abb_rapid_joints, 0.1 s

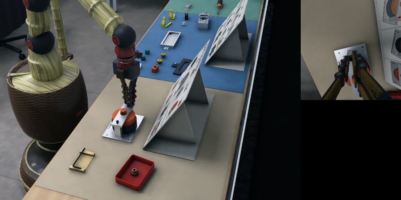R joints 13 12 23 83 1 62 76, 613 -127 91, -1 1 -100, 100 1 -1, 7. Torso joints 22. Base. Camera 1268 -1045 933, -41 68 -60, 86 51 -2
MoveAbsJ [12.7,11.8,23.5,82.5,0.6,62.3,76.4], vmax, fine, tool0;
g_MoveTo 7.0;
Set_torso [21.6];
Set_base [0.0,0.0,0.0];

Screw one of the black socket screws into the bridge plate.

MoveAbsJ [12.8,11.6,23.5,82.8,0.7,62.0,107.7], vmax, fine, tool0;
g_MoveTo 7.7;
Set_base [0.1,0.0,0.0];
